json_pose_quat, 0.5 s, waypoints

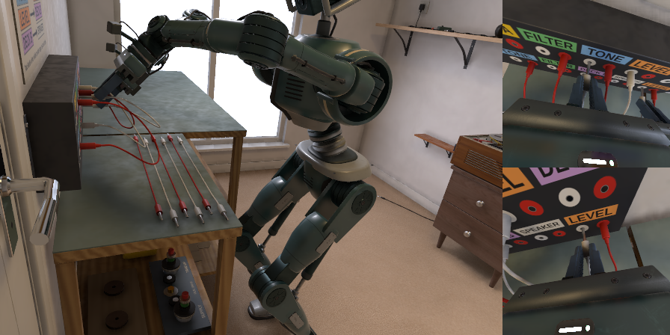R 615 -177 150, 71 0 -71, 0 -100 0, 12. L 620 0 220, 71 0 -71, 0 -100 0, 12. Base. Camera 647 913 448, -40 -82 -41, -91 39 11
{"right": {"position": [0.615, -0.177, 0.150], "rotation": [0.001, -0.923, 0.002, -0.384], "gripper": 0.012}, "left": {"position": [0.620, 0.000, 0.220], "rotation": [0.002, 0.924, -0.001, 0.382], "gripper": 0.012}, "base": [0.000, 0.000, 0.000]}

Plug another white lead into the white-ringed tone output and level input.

{"right": {"position": [0.647, -0.178, 0.150], "rotation": [0.000, -0.923, 0.003, -0.384], "gripper": 0.000}, "left": {"position": [0.652, 0.000, 0.220], "rotation": [0.002, 0.924, -0.001, 0.383], "gripper": 0.000}, "base": [-0.001, 0.000, 0.000]}
